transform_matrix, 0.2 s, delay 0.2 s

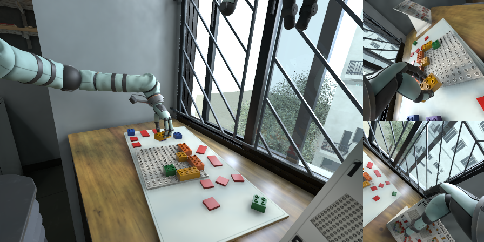R 470 -169 403, 0 0 -100, 100 0 0, 81, tips 13 -10 103, 18 89 104, 3 90 105. L 560 296 69, 0 0 -100, -36 93 0, 25, tips 13 -21 104, 20 -59 105, 6 -59 105. Camera 296 -316 356, 47 82 -33, 88 -48 5
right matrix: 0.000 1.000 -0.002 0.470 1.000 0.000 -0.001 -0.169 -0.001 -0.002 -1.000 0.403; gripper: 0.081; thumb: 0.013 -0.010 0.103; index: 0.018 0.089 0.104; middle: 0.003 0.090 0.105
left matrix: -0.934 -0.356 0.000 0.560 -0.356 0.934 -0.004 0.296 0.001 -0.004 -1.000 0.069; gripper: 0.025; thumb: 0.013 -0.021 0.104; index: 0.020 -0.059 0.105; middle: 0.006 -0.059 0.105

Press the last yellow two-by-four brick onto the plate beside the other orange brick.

right matrix: 0.000 1.000 -0.001 0.470 1.000 0.000 -0.001 -0.170 -0.001 -0.001 -1.000 0.403
left matrix: -0.998 -0.069 -0.001 0.569 -0.069 0.998 0.001 0.281 0.001 0.001 -1.000 0.065; gripper: 0.011; thumb: 0.017 -0.053 0.090; index: 0.018 -0.041 0.099; middle: 0.005 -0.042 0.098
